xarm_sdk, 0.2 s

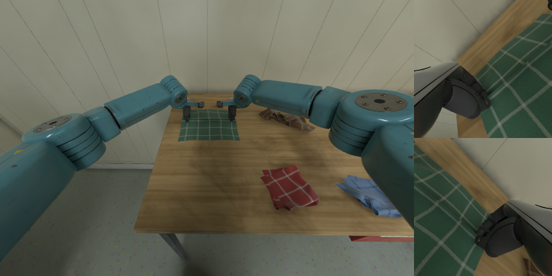R 744 -111 815, 0 0 -100, 100 0 0, 0, tips 16 45 121, 20 56 124, 5 57 123. L 741 87 814, 0 -1 -100, -100 0 0, 0, tips 14 -44 121, 17 -58 124, 4 -56 123. Base. Head 0 45. Camera 210 0 1228, 71 0 -71, 0 -100 0
right.set_servo_cartesian([744.3, -110.8, 814.6, 179.7, 0.0, 90.2])
right.set_gripper_position(0)
right.move_thumb(15.5, 44.8, 120.5)
right.move_index(19.7, 56.4, 123.6)
right.move_middle(4.7, 56.7, 123.1)
left.set_servo_cartesian([741.2, 87.3, 813.7, -179.8, -0.5, -89.9])
left.set_gripper_position(0)
left.move_thumb(14.1, -44.3, 121.2)
left.move_index(16.8, -58.2, 124.0)
left.move_middle(4.2, -56.0, 123.0)
base.move(0.0, 0.0, 0.0)
head.move(0.0, 44.9)

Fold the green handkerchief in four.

right.set_servo_cartesian([742.8, -111.8, 813.5, 179.8, 0.1, 90.1])
right.move_thumb(19.6, 70.3, 106.9)
right.move_index(19.7, 35.7, 114.0)
right.move_middle(4.5, 48.2, 119.4)
left.set_servo_cartesian([739.3, 87.0, 812.5, -180.0, -0.5, -89.8])
left.move_thumb(19.5, -71.8, 105.7)
left.move_index(20.0, -35.8, 113.9)
left.move_middle(4.7, -49.0, 119.6)
